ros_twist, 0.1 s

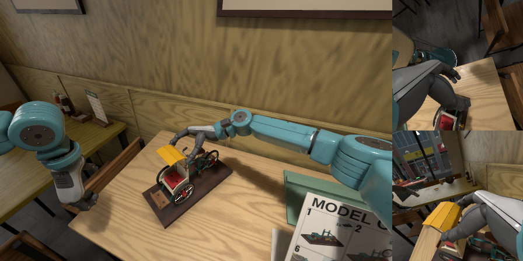R 553 -9 210, -47 68 -56, 82 57 0, 77, tips 19 2 126, 25 95 126, 8 95 125. L 461 235 215, 62 -5 -78, 78 -4 62, 56, tips 15 -11 124, 23 -82 125, 7 -82 125. Base. Head -7 37. Camera 162 -11 595, 79 -10 -60, -12 -99 0

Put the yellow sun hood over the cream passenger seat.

right_twist: {linear: {x: 0.000, y: 0.000, z: 0.000}, angular: {x: 0.00, y: 0.00, z: 0.00}}
right_gripper: {position: 0.063}
right_thumb: {thumb_x: 0.003, thumb_y: -0.048, thumb_z: 0.000}
right_index: {index_x: 0.012, index_y: 0.022, index_z: -0.003}
right_middle: {middle_x: 0.004, middle_y: 0.030, middle_z: 0.000}
left_twist: {linear: {x: 0.000, y: 0.000, z: 0.000}, angular: {x: 0.00, y: 0.00, z: 0.00}}
left_gripper: {position: 0.057}
left_thumb: {thumb_x: 0.000, thumb_y: 0.000, thumb_z: 0.000}
left_index: {index_x: 0.000, index_y: 0.000, index_z: 0.000}
left_middle: {middle_x: 0.000, middle_y: 0.000, middle_z: 0.000}
cmd_vel: {linear: {x: 0.000, y: 0.000}, angular: {z: 0.00}}
head: {pan: 0.00, tilt: 0.00}
